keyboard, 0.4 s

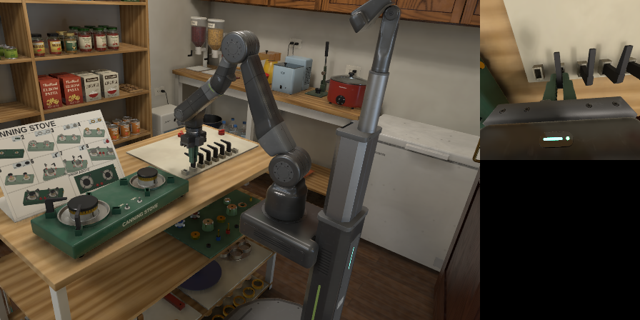R -156 669 1432, 0 100 0, 61 0 79, 9. Base. Camera 732, 3 42 91, 100 -7 0

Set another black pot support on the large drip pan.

> a7 r52 s8 q3 x9
